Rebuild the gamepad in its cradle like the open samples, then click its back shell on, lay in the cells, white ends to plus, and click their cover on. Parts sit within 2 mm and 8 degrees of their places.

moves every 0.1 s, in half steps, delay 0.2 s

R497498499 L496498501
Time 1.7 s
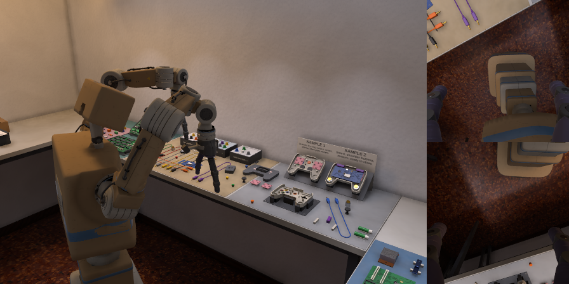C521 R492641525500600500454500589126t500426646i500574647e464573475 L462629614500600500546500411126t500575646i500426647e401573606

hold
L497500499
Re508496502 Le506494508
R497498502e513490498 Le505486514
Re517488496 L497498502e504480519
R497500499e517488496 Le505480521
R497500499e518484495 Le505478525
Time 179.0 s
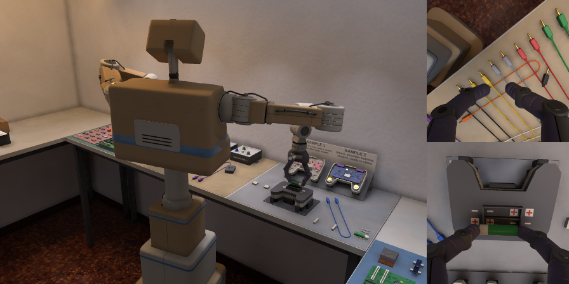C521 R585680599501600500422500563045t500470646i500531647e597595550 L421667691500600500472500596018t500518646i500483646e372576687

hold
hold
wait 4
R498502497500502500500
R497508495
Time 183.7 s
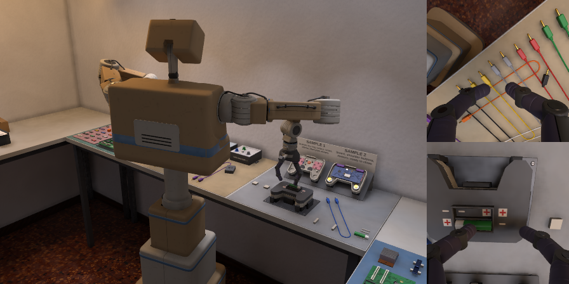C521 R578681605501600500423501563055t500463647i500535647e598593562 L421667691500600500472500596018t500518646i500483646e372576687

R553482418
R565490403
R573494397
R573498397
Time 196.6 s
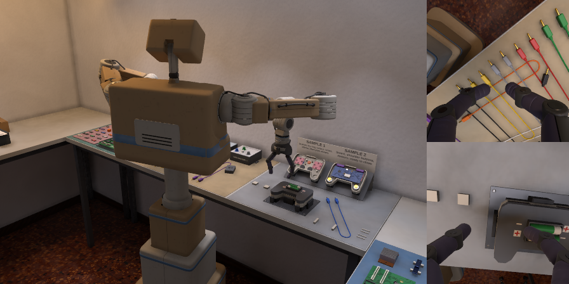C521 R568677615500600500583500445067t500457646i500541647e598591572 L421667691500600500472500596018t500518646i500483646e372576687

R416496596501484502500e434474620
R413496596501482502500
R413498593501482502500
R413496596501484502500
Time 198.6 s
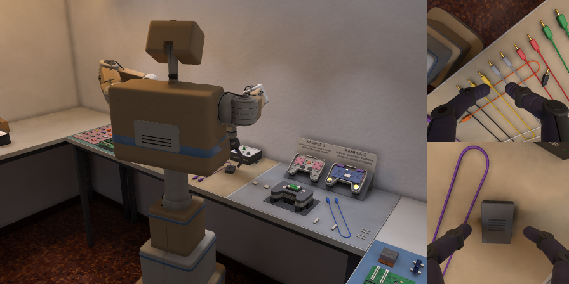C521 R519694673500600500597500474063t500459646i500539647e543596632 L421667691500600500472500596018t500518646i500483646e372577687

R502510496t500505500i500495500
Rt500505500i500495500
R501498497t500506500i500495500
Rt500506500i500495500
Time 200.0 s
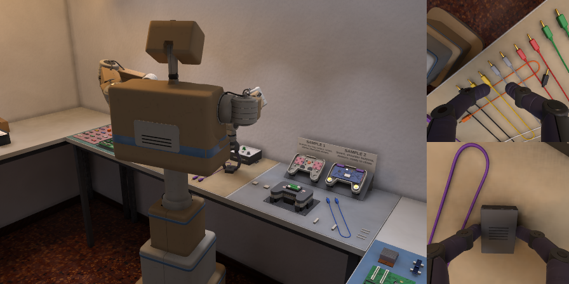C521 R519698674500600500597500474040t500472646i500529646e542599633 L421667691500600500472500596018t500518646i500483646e372577687

hold
hold
R502492496
R504480495
R508454487500510500500
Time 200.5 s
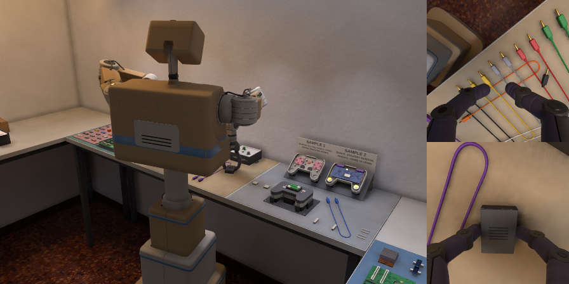C521 R519697674500600500597500474040t500472646i500529646e542599632 L421667691500600500472500596018t500518646i500483646e372577687

R518430476500524500500
R539418451500542500500
R561426427500556500500e598452460
R581448406498570501500e607454444
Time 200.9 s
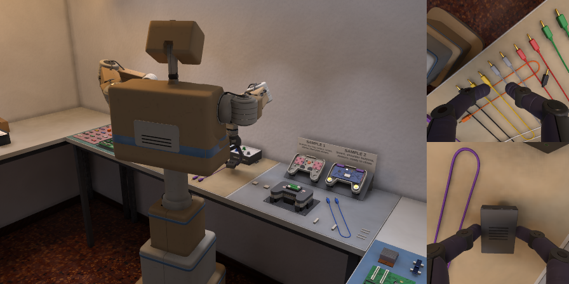C521 R521687671500600501593500464040t500472646i500529646e547594631 L421667691500600500472500596018t500518646i500483646e372577687

R586476398498576501500e603468435
R591492392498584501500e600490422
R591500392498586501500e597500412
R591500392498588501500e588510402
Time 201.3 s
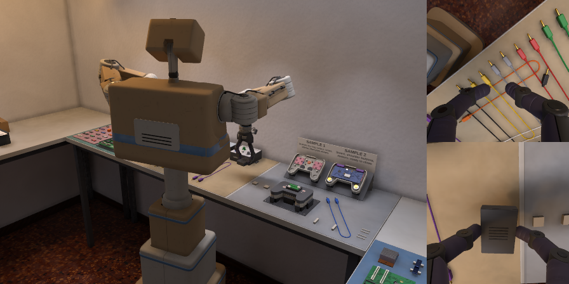C521 R537679652500600501565501424040t500472646i500529646e569585620 L421667691500600500472500596018t500518646i500483646e372576687

R589498393498588501500e578506394
R588502392498586501500
R591496395498584501500
R591500392497580499500
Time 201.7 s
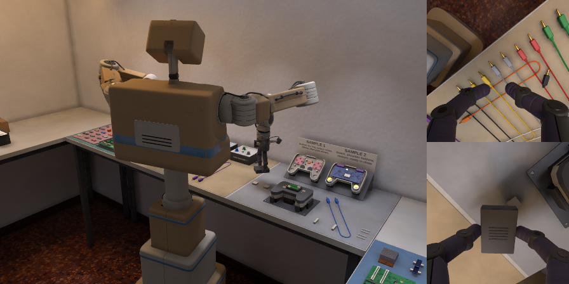C521 R555679631500600501509501400040t500472646i500529646e587586600 L421667691500600500472500596018t500518646i500483646e372577687

R587498397497572499500
R578498405497560499500
R569498417500548500500
R553498435500532500500
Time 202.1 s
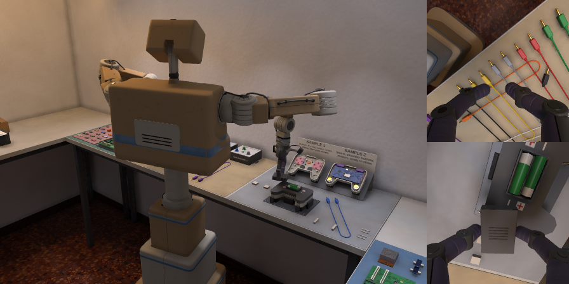C521 R574679610500600500456500410040t500472646i500529646e598588572 L421667691500600500472500596018t500518646i500483646e372576687

R538498452499520498500
R519496475
R506496491499502498500
hold
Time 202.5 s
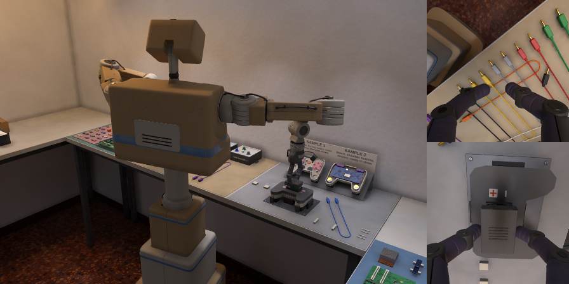C521 R584679598500600501438500422040t500472646i500529646e598590551 L421667691500600500472500596018t500518646i500483646e372576687

hold
hold
hold
R496498501
hold
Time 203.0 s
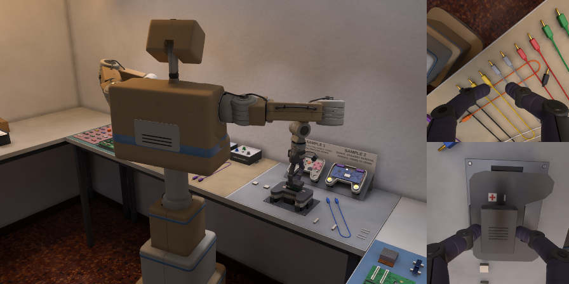C521 R584679597500600500438500422040t500472646i500529646e597590550 L421667691500600500472500596018t500518646i500483646e372576687

R497496502
hold
hold
hold
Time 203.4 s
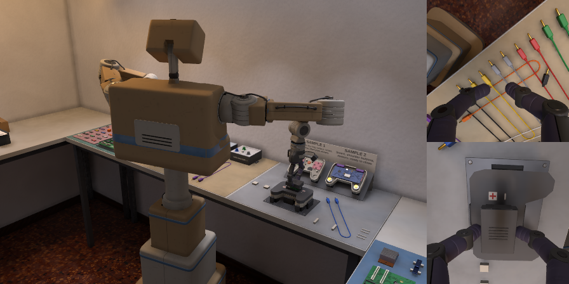C521 R584679598500600500438500422040t500472646i500529646e598590551 L421667691500600500472500596018t500518646i500483646e372576687

R496506498
R496514498
R499516498
R500514500
R499512498
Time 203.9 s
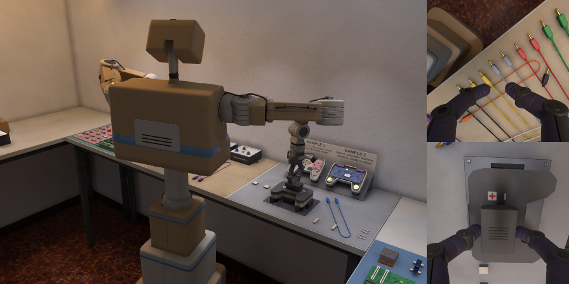C521 R584681598500600500438500422040t500472646i500529646e598591551 L421667691500600500472500596018t500518646i500483646e372576687

R496508498
hold
hold
R499498498
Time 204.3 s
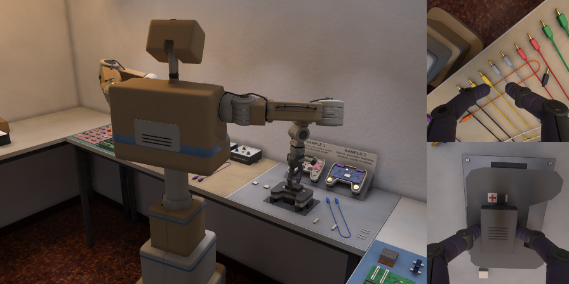C521 R584684598500600500438500422040t500472646i500528646e598591552 L421667691500600500472500596018t500518646i500483646e372576687

hold
Rt500509498i500487497
R499500498t500523492i500468488
R499502498t500537482i500450472
R499508498t500543476i500443461
R499512498
R498516497t500541477
R498520497i500444462
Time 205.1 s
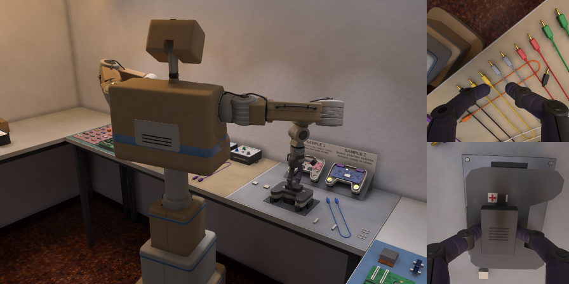C521 R584684598500600500438500422036t500474645i500528646e598592552 L421667691500600500472500596018t500518646i500483646e372576687

R498524497
R498524497
hold
Ri500444465
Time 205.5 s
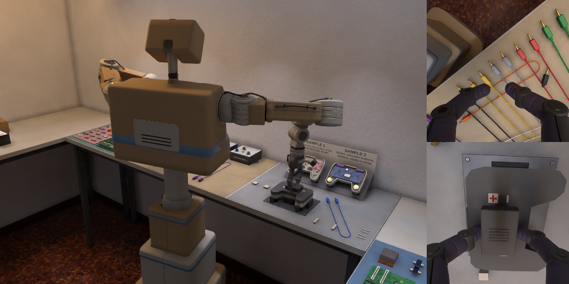C521 R584685598501600500438501422036t500475645i500528645e598592553 L421667691500600500472500596018t500518646i500483646e372576687

hold
hold
R497510495t500536483i500448472
R497500495t500530487i500454479
R497496495t500525491i500462485
